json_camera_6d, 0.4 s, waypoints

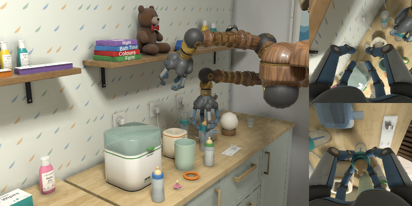R 276 129 1865, 2 97 24, 12 24 -96, 51, tips 0 -34 178, 35 0 178, 0 37 178, -36 0 178. L 75 -104 1638, -31 59 74, 84 -20 51, 50, tips 0 35 179, 35 0 179, 0 -35 179, -34 0 178. Base. Camera 1561, -2 -97 -24
{"right": {"position": [0.276, 0.129, 1.865], "rotation": [0.992, -0.047, 0.114, 0.123, 0.240, -0.963], "gripper": 0.051, "thumb": [0.000, -0.034, 0.178], "index": [0.035, 0.000, 0.178], "middle": [0.000, 0.037, 0.178], "ring": [-0.036, 0.000, 0.178]}, "left": {"position": [0.075, -0.104, 1.638], "rotation": [-0.447, -0.783, 0.433, 0.838, -0.196, 0.509], "gripper": 0.050, "thumb": [0.000, 0.035, 0.179], "index": [0.035, 0.000, 0.179], "middle": [0.000, -0.035, 0.179], "ring": [-0.034, 0.000, 0.178]}, "base": [0.000, 0.000, 0.000]}

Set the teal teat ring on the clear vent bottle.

{"right": {"position": [0.277, 0.133, 1.865], "rotation": [0.787, 0.127, -0.604, -0.617, 0.202, -0.761], "gripper": 0.036, "thumb": [-0.001, -0.008, 0.163], "index": [-0.004, -0.001, 0.155], "middle": [0.000, -0.003, 0.155], "ring": [0.004, 0.001, 0.154]}, "left": {"position": [0.075, -0.104, 1.638], "rotation": [-0.447, -0.783, 0.434, 0.838, -0.196, 0.509], "gripper": 0.051, "thumb": [0.000, 0.035, 0.179], "index": [0.035, 0.000, 0.179], "middle": [0.000, -0.035, 0.179], "ring": [-0.034, 0.000, 0.178]}, "base": [0.000, 0.000, 0.000]}
